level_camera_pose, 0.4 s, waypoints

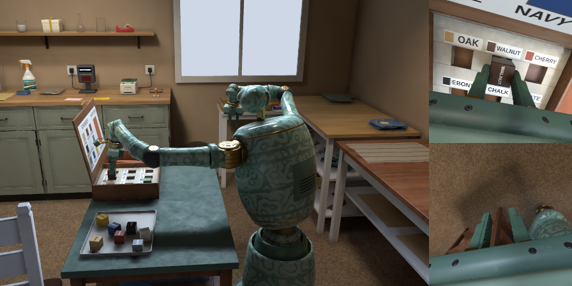R 121 664 2218, 4 99 17, 96 1 -26, 30. L -481 739 1689, -17 98 -3, -11 1 99, 35. Base. Camera 834, 0 33 94, 100 -1 0
R530666805504599517596501474030 L380685672483598497489501599035 B500500500

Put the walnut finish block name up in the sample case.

R530666804 L380685672483598497489501599026
